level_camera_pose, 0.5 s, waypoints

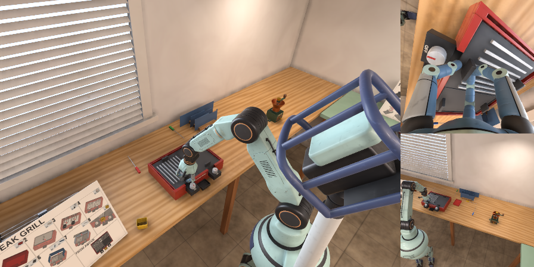R -34 1010 845, -13 98 13, -66 -18 73, 16, tips 0 -20 147, 6 12 141, -6 12 142. Base. Camera 1103, 3 64 77, 100 -4 0
R491753461487598513434482573016t500500500i500500500m500500500 B500500500

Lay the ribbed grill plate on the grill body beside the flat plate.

R492754461485598515435479573001t500528484i484482484m516482484
